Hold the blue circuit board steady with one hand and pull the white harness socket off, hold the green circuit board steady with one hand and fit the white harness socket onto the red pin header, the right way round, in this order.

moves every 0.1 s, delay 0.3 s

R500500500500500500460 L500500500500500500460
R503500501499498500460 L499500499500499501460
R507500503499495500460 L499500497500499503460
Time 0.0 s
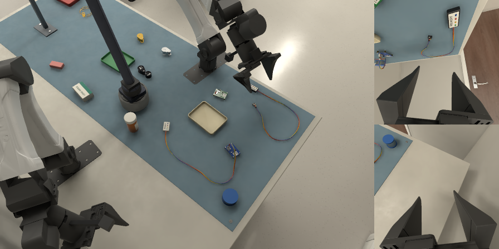C559 R461677278556580478493478403075 L558677396554557438583476550075

R513499507497490500460 L497499494499497507469
R520497512495485500476 L495498490498495511500
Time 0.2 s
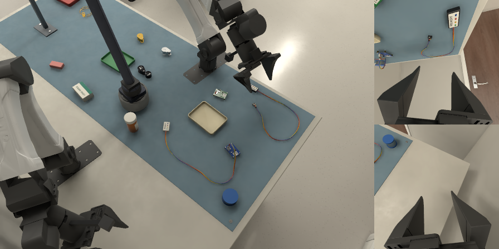C559 R461677278556580478493478403053 L558677396553558438583477550062

R530496519492478499500 L493499485497491516500
R538495525490472499500 L492500480497489520500
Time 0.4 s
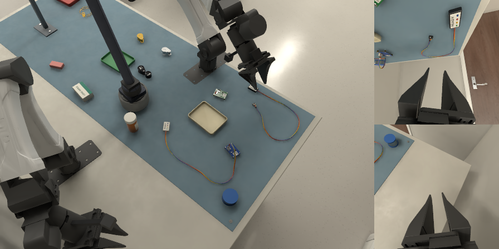C559 R462678279556580479497477403014 L557678395553559439583479551023

R546495532488467498500 L489500476497486523500
R550495536487465497500 L487500473498484524500
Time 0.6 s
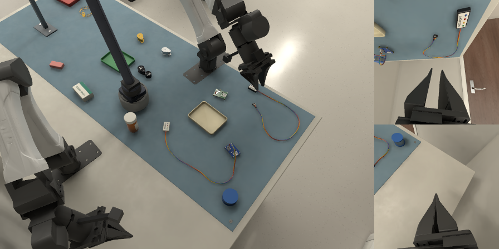C559 R467677281558579483508473404000 L556677393550562440582487555020

R554498540486463496500 L484499471499483524500
R557500542486463496500 L484500470500482523500
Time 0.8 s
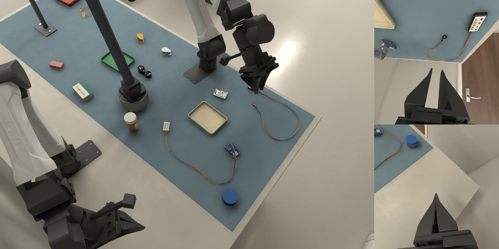C559 R475676287562578489527466410000 L555678389546568442579500562020

R559503546485463495500 L483500470501481522500
R559505548486463494500 L483500470502480521500
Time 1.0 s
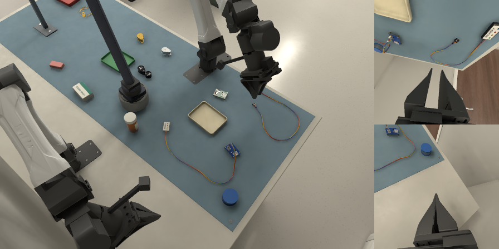C559 R485676294565576497546458422000 L552678383540574446570513570020

R557508549486463493500 L482500469503479521500
R553510547487464492500 L483500470504479519500
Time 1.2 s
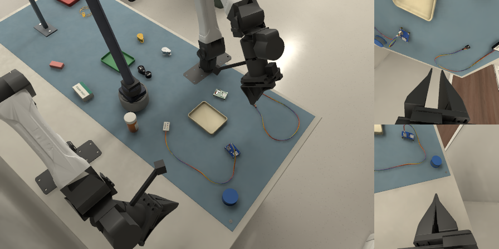C559 R496676302567574506562449440000 L549678377535580450558523578020

R550512547487464492500 L483502473505478518500
R548514546488464491500 L484504475506477517500
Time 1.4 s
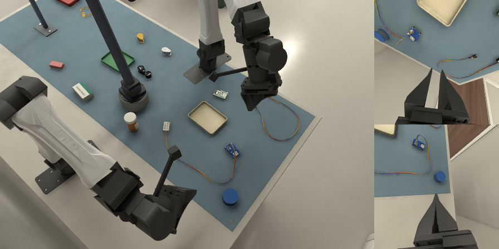C559 R508677311567572516572441462000 L546677371529585456543530585020

R542515543488465490500 L485506477507477516500
R535516539489465489500 L485506479508476514500
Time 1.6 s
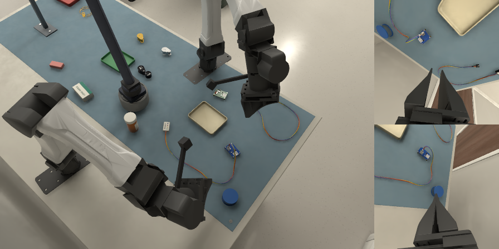C559 R519679319567570525574434486000 L542677365524589462526532591020

R529517533490467489500 L487506482508477512500
R525518528490468489500 L488506485508478510500
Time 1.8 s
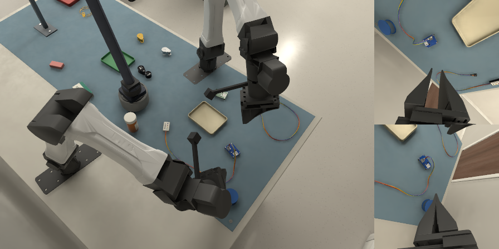C559 R528681328564568535570429509000 L539678360519593469507530595020

R519517522491472490500 L492506489508480508500
R513515518493475491500 L493505492507482506500
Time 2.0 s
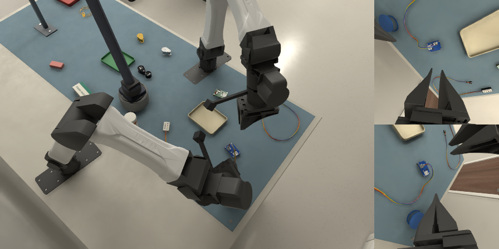C559 R535683334561566544559425530000 L536680356515596477489525596020

R508514514495478492500 L495504494506484504500
R505512511496481492500 L496504496506486503500
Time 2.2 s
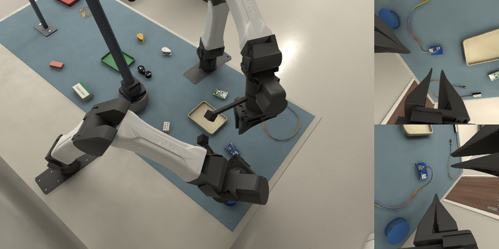C559 R540687339556565551545424547000 L534681353512598484474519595020

R502510508497485493500 L497504498505489503500
R500509505498488495500 L498504499504491502500
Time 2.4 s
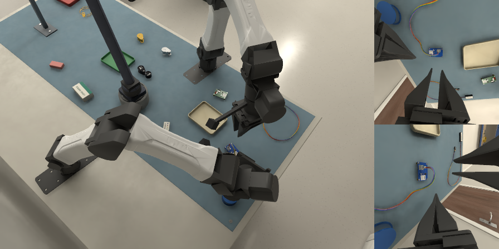C559 R543689342552564557532424556000 L533682352510599489462514591020

R500507503498491497500 L499503500503493500500
R499505502499494498500 L499503499502496500500
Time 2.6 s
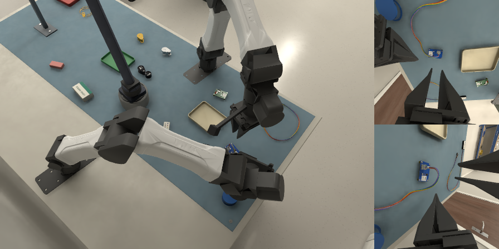C559 R543691344548563561520424562000 L533682351509599494453509588020

R499503502500496499500 L500502499501498500500
L500501499
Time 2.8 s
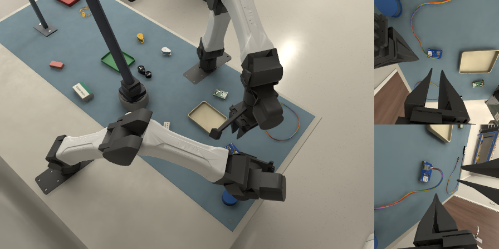C559 R544692345546562564513424564000 L532683351508600497448507585020

R500502502500499500500
hold
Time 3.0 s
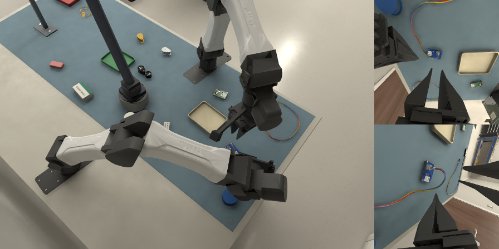C559 R543693345545562565510425565000 L532684351508600498447506584020

hold
hold
